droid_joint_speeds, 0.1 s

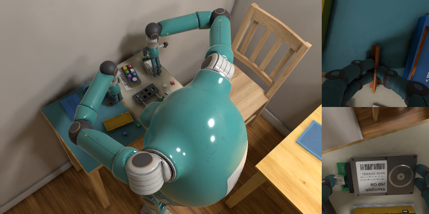R joints 43 81 -43 116 -102 81 76, 381 -355 40, 1 0 -100, -85 52 -1, 122, tips 0 -70 146, 12 69 146, -12 69 146. L joints 78 12 -64 79 -115 93 65, 420 -87 19, -1 -2 -100, 97 -22 -1, 0, tips 0 9 145, 12 -9 147, -12 -9 147. Torso joints 471. Base. Camera -101 486 1249, 22 -46 -86, -85 -52 7

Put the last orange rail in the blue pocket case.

[0.00, 0.00, 0.00, 0.01, 0.00, 0.00, 0.00, 0.15, 0.000, 0.000, 0.000, 0.000, 0.000, 0.000, 0.000, 0.000, 0.000, 0.06, 0.03, 0.04, 0.07, 0.05, 0.07, 0.04, 1.00, 0.000, 0.000, 0.000, 0.000, 0.000, 0.000, 0.000, 0.000, 0.000, 0.000, 0.000, 0.000, 0.00]
